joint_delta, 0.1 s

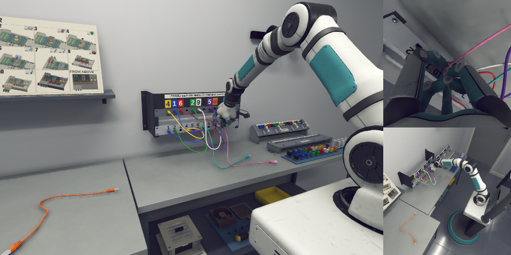R joints 10 39 82 0 29 -93, 794 -129 1028, 49 -8 -87, 14 99 -2, 19, tips 0 -16 136, -14 5 115, 11 13 146, -12 16 145, 20 7 90. Torso joints 703. Base. Camera -78 449 1308, 87 -40 -27, -41 -91 2

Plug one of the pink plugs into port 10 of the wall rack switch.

R500485505501517499499t500500500i496501492m499500500r504500501l499500503 B500500500
